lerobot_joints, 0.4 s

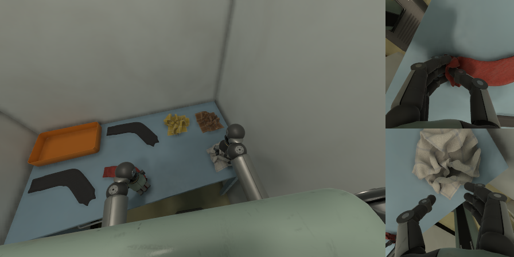R joints -6 5 -7 111 18 -105 115, 423 -235 905, 2 1 -100, -57 -82 -1, 57, tips 0 -38 145, 23 37 147, 0 37 147, -23 37 147. L joints -17 -2 5 107 -21 -91 -123, 354 233 818, -1 0 -100, 75 66 -1, 2, tips 0 6 142, 23 -6 144, 0 -14 146, -23 -8 144. Torso joints 908. Base. Head -9 54. Camera 124 -11 1625, 58 -9 -81, -15 -99 0
{"right_j1.pos": -5.5, "right_j2.pos": 4.8, "right_j3.pos": -6.7, "right_j4.pos": 111.1, "right_j5.pos": 17.5, "right_j6.pos": -104.7, "right_j7.pos": 115.0, "right_grip.pos": 45, "right_thumb_x.pos": 0.0, "right_thumb_y.pos": -38.0, "right_thumb_z.pos": 144.9, "right_index_x.pos": 23.0, "right_index_y.pos": 36.5, "right_index_z.pos": 146.6, "right_middle_x.pos": 0.0, "right_middle_y.pos": 36.7, "right_middle_z.pos": 146.7, "right_ring_x.pos": -23.0, "right_ring_y.pos": 36.6, "right_ring_z.pos": 146.7, "left_j1.pos": -16.6, "left_j2.pos": -1.9, "left_j3.pos": 5.3, "left_j4.pos": 106.9, "left_j5.pos": -21.2, "left_j6.pos": -91.0, "left_j7.pos": -122.8, "left_grip.pos": 2, "left_thumb_x.pos": 0.0, "left_thumb_y.pos": 6.2, "left_thumb_z.pos": 142.1, "left_index_x.pos": 23.0, "left_index_y.pos": -6.2, "left_index_z.pos": 144.4, "left_middle_x.pos": 0.0, "left_middle_y.pos": -13.8, "left_middle_z.pos": 146.4, "left_ring_x.pos": -23.0, "left_ring_y.pos": -7.8, "left_ring_z.pos": 144.4, "t1.pos": 907.9, "forward.pos": 0.0, "left.pos": 0.0, "turn_left.pos": 0.0, "pan.pos": -8.7, "tilt.pos": 54.3}

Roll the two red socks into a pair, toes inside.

{"right_j1.pos": -5.5, "right_j2.pos": 4.8, "right_j3.pos": -6.7, "right_j4.pos": 111.0, "right_j5.pos": 17.5, "right_j6.pos": -104.6, "right_j7.pos": 115.0, "right_grip.pos": 45, "right_thumb_x.pos": 0.0, "right_thumb_y.pos": -38.0, "right_thumb_z.pos": 145.0, "right_index_x.pos": 23.0, "right_index_y.pos": 36.8, "right_index_z.pos": 146.6, "right_middle_x.pos": 0.0, "right_middle_y.pos": 36.3, "right_middle_z.pos": 146.7, "right_ring_x.pos": -23.0, "right_ring_y.pos": 36.2, "right_ring_z.pos": 146.8, "left_j1.pos": -16.7, "left_j2.pos": -1.8, "left_j3.pos": 3.6, "left_j4.pos": 107.4, "left_j5.pos": -10.9, "left_j6.pos": -92.0, "left_j7.pos": -131.4, "left_grip.pos": 0, "left_thumb_x.pos": 0.0, "left_thumb_y.pos": 0.4, "left_thumb_z.pos": 139.9, "left_index_x.pos": 23.0, "left_index_y.pos": -4.4, "left_index_z.pos": 144.4, "left_middle_x.pos": 0.0, "left_middle_y.pos": -4.8, "left_middle_z.pos": 144.4, "left_ring_x.pos": -23.0, "left_ring_y.pos": -5.8, "left_ring_z.pos": 144.4, "t1.pos": 908.3, "forward.pos": 0.0, "left.pos": -0.1, "turn_left.pos": 0.0, "pan.pos": -8.7, "tilt.pos": 54.3}
